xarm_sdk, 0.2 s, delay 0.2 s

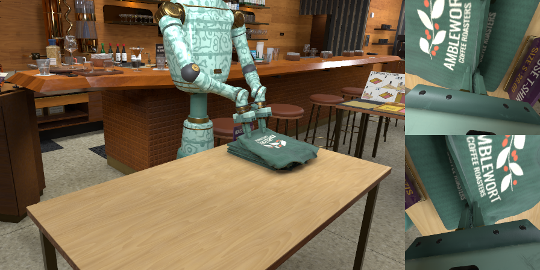R 369 7 105, 28 7 -96, 96 1 28, 5. L 362 141 105, 27 -7 -96, -96 0 -27, 4. Base. Camera 1349 -1267 597, -69 66 -30, 69 72 3
right.set_servo_cartesian([368.7, 7.0, 104.9, 163.4, -3.4, 91.8])
right.set_gripper_position(42)
left.set_servo_cartesian([361.8, 140.8, 105.3, -164.2, -3.7, -91.1])
left.set_gripper_position(35)
base.move(0.0, 0.0, 0.0)

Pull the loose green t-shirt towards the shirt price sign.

right.set_servo_cartesian([351.3, 7.3, 94.3, 165.6, -3.5, 91.6])
right.set_gripper_position(34)
left.set_servo_cartesian([343.7, 140.8, 95.0, -166.6, -3.8, -90.9])
left.set_gripper_position(15)
base.move(0.0, 0.2, 0.0)
